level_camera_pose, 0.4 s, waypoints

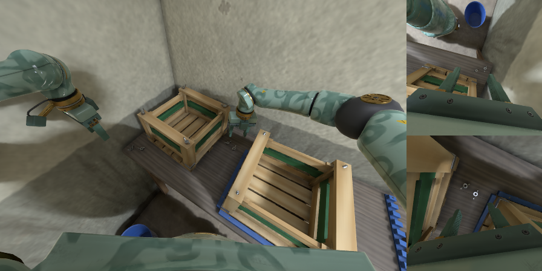R 165 497 421, 0 100 -1, 100 0 2, 60. L -360 352 304, 0 100 0, -86 0 50, 62. Base. Camera 1434, 0 77 64, 100 0 0
R541624355500600499600500502060 L410588326500600500414500550062 B500500500

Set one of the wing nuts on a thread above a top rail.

R540647355500600500600500502060
